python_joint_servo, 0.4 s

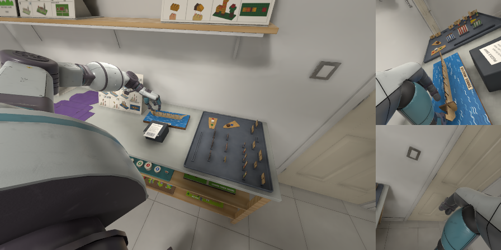R joints 109 56 -51 119 -108 102 -127, 648 -246 496, 0 0 -100, 100 0 0, 119, tips 21 -14 152, 30 130 154, 6 130 155. L joints 60 92 -65 70 150 -57 -93, 509 784 74, 5 -6 -100, -72 69 -8, 16, tips 21 -31 153, 23 -82 155, 9 -54 92. Torso joints 474. Base. Head 48 44. Camera 175 61 639, 49 53 -69, 74 -68 0
right.servo_j([1.900, 0.979, -0.886, 2.074, -1.887, 1.788, -2.218])
right.gripper.move(0.119)
right.move_thumb(0.021, -0.014, 0.152)
right.move_index(0.030, 0.130, 0.154)
right.move_middle(0.006, 0.130, 0.155)
left.servo_j([1.041, 1.612, -1.138, 1.219, 2.624, -0.991, -1.627])
left.gripper.move(0.016)
left.move_thumb(0.021, -0.031, 0.153)
left.move_index(0.023, -0.082, 0.155)
left.move_middle(0.009, -0.054, 0.092)
torso.move(0.474)
base.move(0.000, 0.000, 0.000)
head.move(0.829, 0.767)

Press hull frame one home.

left.servo_j([1.038, 1.683, -1.114, 1.308, 2.575, -0.941, -1.490])
left.gripper.move(0.014)
left.move_thumb(0.022, -0.034, 0.153)
left.move_index(0.023, -0.083, 0.155)
left.move_middle(0.008, -0.054, 0.092)
